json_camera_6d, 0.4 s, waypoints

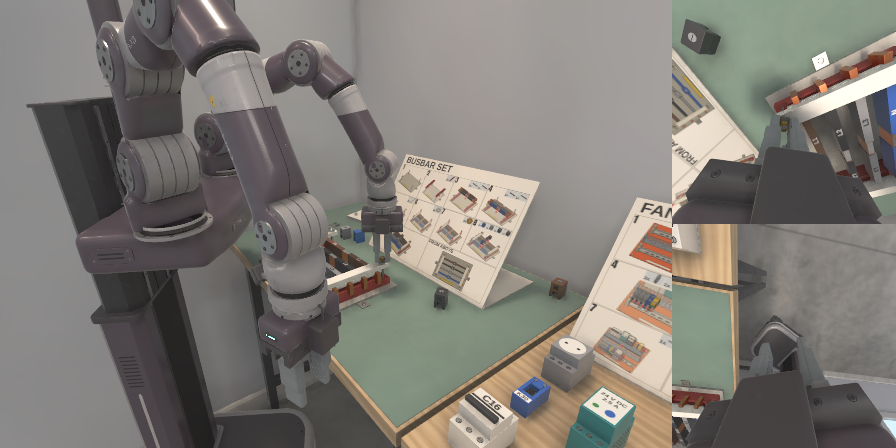R -37 209 480, 5 92 38, -62 33 -71, 36. L 113 78 891, 5 92 38, -99 1 12, 13. Base. Camera 1361, -6 -92 -38
{"right": {"position": [-0.037, 0.209, 0.480], "rotation": [0.785, 0.196, -0.587, -0.617, 0.332, -0.713], "gripper": 0.036}, "left": {"position": [0.113, 0.078, 0.891], "rotation": [-0.105, 0.381, -0.919, -0.993, 0.010, 0.118], "gripper": 0.013}, "base": [0.000, 0.000, 0.000]}

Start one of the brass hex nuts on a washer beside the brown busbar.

{"right": {"position": [-0.036, 0.209, 0.479], "rotation": [0.785, 0.196, -0.588, -0.617, 0.332, -0.713], "gripper": 0.036}, "left": {"position": [0.113, 0.079, 0.891], "rotation": [-0.557, 0.342, -0.757, -0.829, -0.172, 0.532], "gripper": 0.028}, "base": [0.000, 0.000, 0.000]}
